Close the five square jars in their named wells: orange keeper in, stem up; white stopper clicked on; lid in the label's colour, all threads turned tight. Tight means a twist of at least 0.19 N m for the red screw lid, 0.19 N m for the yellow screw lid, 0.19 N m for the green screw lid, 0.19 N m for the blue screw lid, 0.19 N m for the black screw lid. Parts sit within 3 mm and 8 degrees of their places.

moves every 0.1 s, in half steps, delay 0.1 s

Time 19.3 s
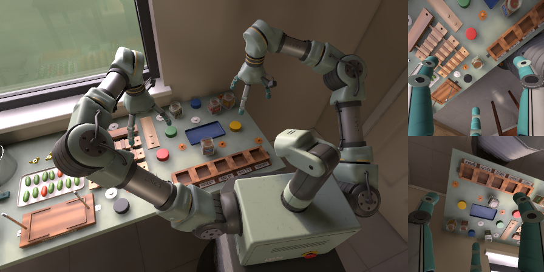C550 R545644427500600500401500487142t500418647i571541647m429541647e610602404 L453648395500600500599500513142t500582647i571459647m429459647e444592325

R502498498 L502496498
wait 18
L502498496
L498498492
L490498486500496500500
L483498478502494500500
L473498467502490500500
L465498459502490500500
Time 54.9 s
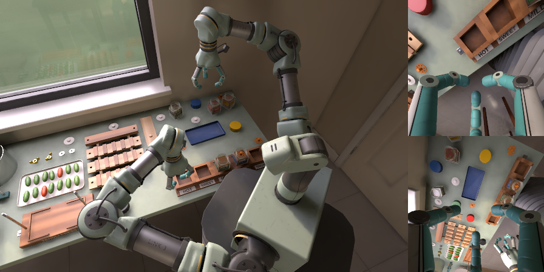C550 R507644449500600500517500402062t500461641i534519641m466519641e575606449 L478694368500600500598500521025t500521632i518490632m482490632e441644309

hold
hold
L500498496
hold
hold
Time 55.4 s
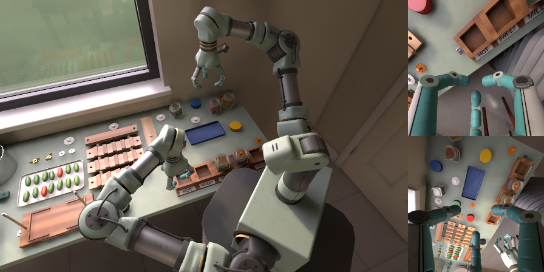C550 R508644449500600500517500402062t500461641i534519641m466519641e575606449 L479694368500600500598500521025t500521632i518490632m482490632e441644309

hold
R506512510500502500500 L482496502500490500500
R509532528500504500500 L458494505500480500500
R515560552500508500500 L430492510500468500500
R518582572500510500500 L412492512500460500500
R524600589500512500500 L402492513500454500500
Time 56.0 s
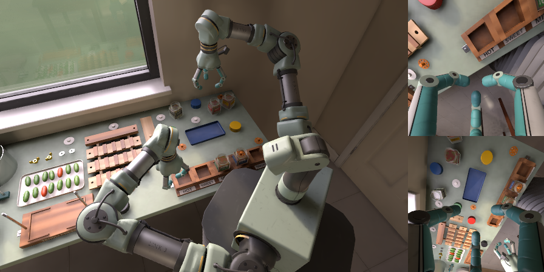C550 R509651455500600500515500401062t500461641i534519641m466519641e578612453 L471694370500600500594500533025t500521632i518490632m482490632e440643306

R525608597500512500500 L398492515500452500500
R527612599502514500500 L398490515500452502500
R527614599502514500500 L398490515500452502500
R527614599502514500500 L398490513502452502500e502500508
R527614599502512500500 L398490513502452502500e504502516
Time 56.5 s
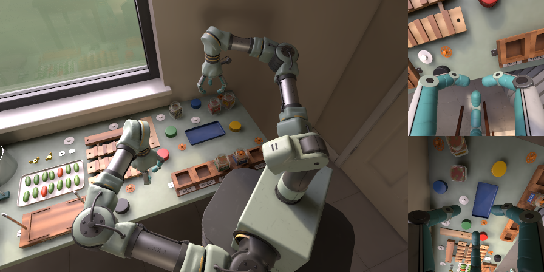C550 R515678479500600499504499400062t500461641i534519641m466519641e583627461 L446692374500600500574500568025t500521632i518490632m482490632e440642304

R527610597502512500500 L398490513502452500500e505502522
R526602589502512500500 L402492515500454502500e509500530
R518586563 L424506512500462502500
R511566536502506500500 L450520507500472502500
R506538512 L474522499
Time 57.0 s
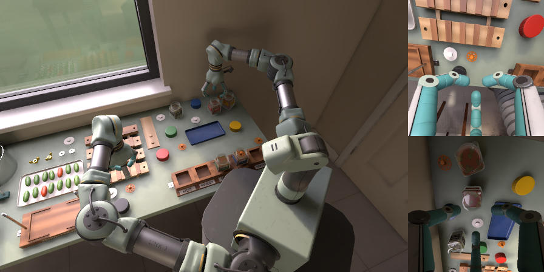C550 R519698496500600499497500400062t500461641i534519641m466519641e582639464 L428692377500600500551500586025t500521632i518490632m482490632e441643309

R502514502 L490510498502492500500
L498502496
hold
hold
R502514498
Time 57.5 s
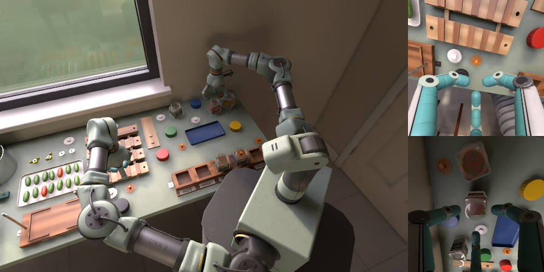C550 R520702497500600500496500400062t500461641i534519641m466519641e582640464 L425694377500600500546500589025t500521632i518490632m482490632e441644309

R502530496t500502498i496498495m504498495
R502544496t500505493i496498494m504498494
R500546496500500502500t500505494i496498494m504498494
R502540496i496498495m504498495
R502530498i496498497m504498497
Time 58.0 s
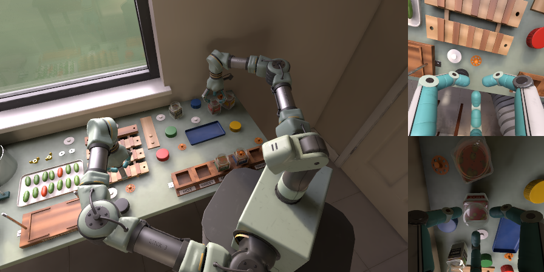C550 R520710497500600500496500400052t500466635i530517635m470517635e583644465 L425695377500600500546500589025t500521632i518490632m482490632e441644309

Rt500501499i496498498m504498498
R500504496t500501498i500500499m499500500
Rt500503498i501500500m499500500
Rt500504498
Rt500502500
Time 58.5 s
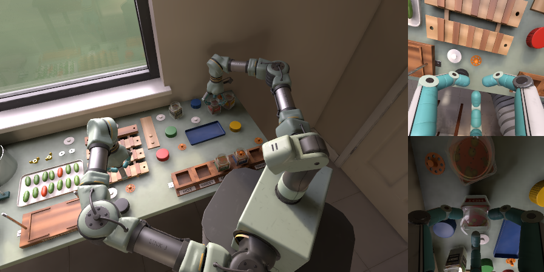C550 R520713497500600500496500400049t500468633i528516633m472516633e583645465 L425694377500600500546500589025t500521632i518490632m482490632e441644309

Rt500504499i493496497m507496497
Rt500509497i485492492m515492493
Rt500513494i480489488m520489489
R502496498
R502496500
hold
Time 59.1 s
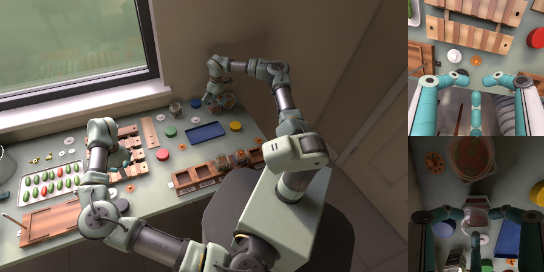C550 R520713497500600500496500400048t500469634i528516633m472516633e583645465 L425694377500600500546500589025t500521632i518490632m482490632e441644309

hold
R502496498
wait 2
R502478498500502500500 L502514498500506500500
R502458498500504500500 L502532498500512500500
R500430496500508500500 L502560496500522500500
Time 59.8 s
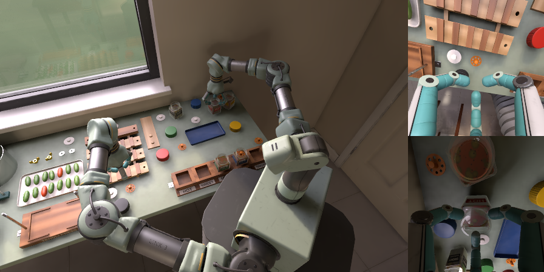C550 R520710498500600500494500400048t500469634i528515633m472516633e583644465 L425698378500600500550500587025t500521632i518490632m482490632e441645309

R500410496500514500500 L502578494500528500500
R500404494500522500500 L502586494500530500500
R500410496500526500500 L500580496500528500500
R502432496500524500500 L500558498500522500500
R502452498500518500500 L502538498500514502500
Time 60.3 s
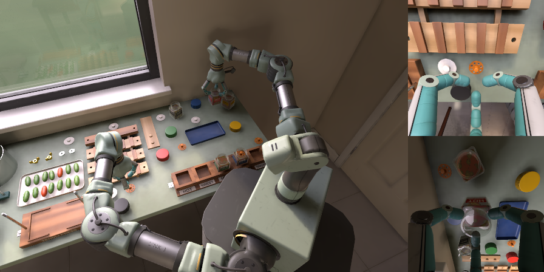C550 R520693497499600500480500402048t500469634i528515633m472516633e583637463 L425714377500600500565500576025t500521632i518490632m482490632e440655308

R502472496
L502506498502504500500
hold
R500496496
hold
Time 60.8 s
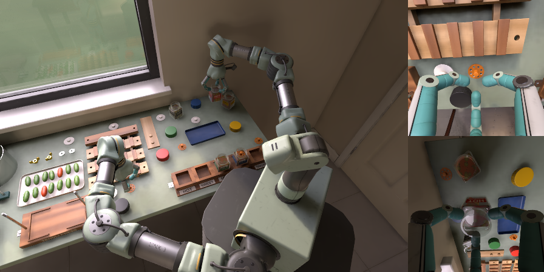C550 R520691497500600500476500403048t500469634i528515633m472516633e582635463 L425716378500600500568500573025t500521632i518490632m482490632e440657308

hold
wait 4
L502514496
L502532496t500497500i497501500m502501500
R500496496 L502546494t500497499i497501499m502501499
L502548496500500502500t500498500i498501500m502501500
